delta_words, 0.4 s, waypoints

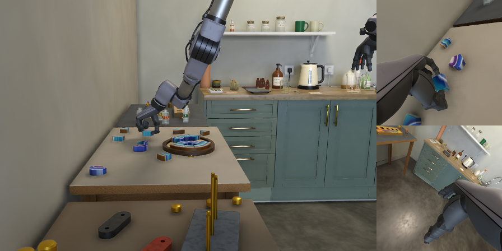R 748 73 1578, 0 100 0, -5 0 100, 96, tips 15 -12 123, 26 105 124, 5 106 125, -16 106 122, -40 102 103. L -175 354 1527, 0 100 0, 94 0 -35, 20, tips 15 -22 108, 23 -71 109, 5 -44 68, -11 -40 61, -27 -38 55. Base. Camera 375, 0 20 98, 100 0 0

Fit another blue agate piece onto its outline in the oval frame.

R right 0 tipaway 0 L right 50 up 29 near 51 cw 3 close 15t502493498i499508497m500500496r500499496l500499498 B500500500
